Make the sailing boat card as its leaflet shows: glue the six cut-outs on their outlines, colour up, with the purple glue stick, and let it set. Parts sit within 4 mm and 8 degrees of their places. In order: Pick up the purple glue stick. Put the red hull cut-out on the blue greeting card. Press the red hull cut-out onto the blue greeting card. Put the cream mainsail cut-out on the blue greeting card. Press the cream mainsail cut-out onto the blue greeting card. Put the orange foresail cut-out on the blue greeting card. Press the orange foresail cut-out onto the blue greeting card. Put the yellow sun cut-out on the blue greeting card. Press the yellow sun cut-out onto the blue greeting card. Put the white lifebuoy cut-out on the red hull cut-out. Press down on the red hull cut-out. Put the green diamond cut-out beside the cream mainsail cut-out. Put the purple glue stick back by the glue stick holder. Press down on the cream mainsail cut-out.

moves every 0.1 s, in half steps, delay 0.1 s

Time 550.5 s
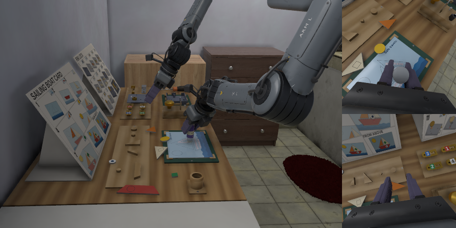C520 R475597545446584500501500600039e540486598 L514614517468581549584500555029e554548404

L498478508
L500486496
hold
hold
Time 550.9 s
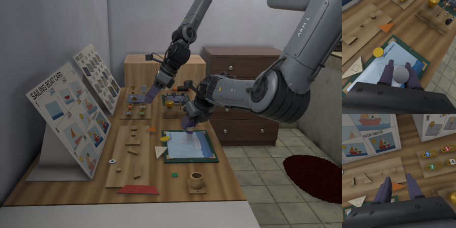C520 R475597545446584500501500600039e540486598 L514612517468581549583500555029e554547404

hold
hold
hold
R498502477 L504482487
R496506449 L512466468502498501500
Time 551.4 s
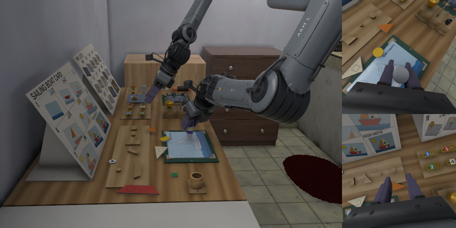C520 R475597544446584501501500600039e539487598 L515610516468581550584500555029e554547402

R496510418 L521462436502496501500e517502430
R495512402 L529464416502496501500e525500410
R494514387502500501500 L532472400502494501500e525492396
R493518380 L535482390503492504500e525482387
